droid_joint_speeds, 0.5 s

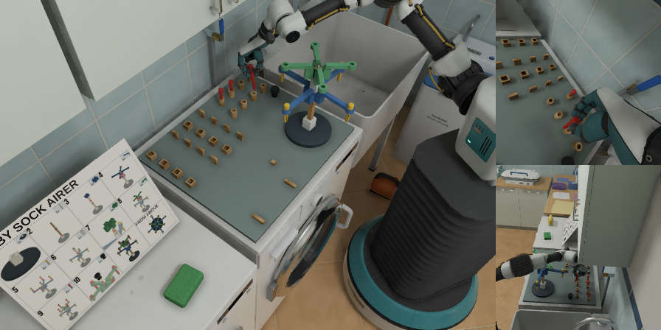R joints -20 131 82 121 -39 36, 546 -563 1004, -4 17 -98, 84 -53 -12, 9, tips 15 34 124, 24 59 125, 6 58 126, -11 43 56, -22 42 51. Torso joints 232. Base. Camera 961 450 1901, -23 -57 -79, -93 37 0

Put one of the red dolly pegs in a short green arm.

[0.47, 0.22, 0.52, -0.21, -0.33, 0.65, 1.00, 0.001, 0.003, -0.002, 0.000, -0.002, -0.001, 0.000, 0.000, 0.000, 0.000, 0.000, 0.000, 0.000, 0.000, 0.000, 0.000, 0.000, 0.000, 0.000]
